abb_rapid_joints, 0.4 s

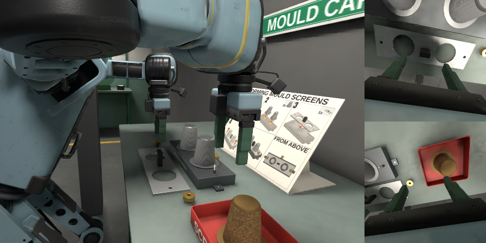R joints -27 105 58 118 99 -89 -139, 414 -392 167, 1 0 -100, -1 -100 0, 82. L joints 114 -3 -88 105 87 -93 105, 333 -98 119, 3 0 -100, -6 -100 0, 82. Torso joints 412. Base. Camera 187 -752 318, 31 92 -23, 95 -31 4
T_ROB_R: MoveAbsJ [-27.1,104.7,57.5,118.0,99.3,-88.5,-139.3], vmax, fine, tool0;
T_ROB_R: g_MoveTo 81.6;
T_ROB_L: MoveAbsJ [114.2,-3.3,-88.0,104.7,87.0,-93.1,104.6], vmax, fine, tool0;
T_ROB_L: g_MoveTo 81.5;
Set_torso [411.7];
Set_base [0.0,0.0,0.0];

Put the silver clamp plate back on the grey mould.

T_ROB_L: MoveAbsJ [112.7,-3.2,-88.8,103.7,86.9,-92.6,106.3], vmax, fine, tool0;
Set_base [-0.1,0.2,0.0];
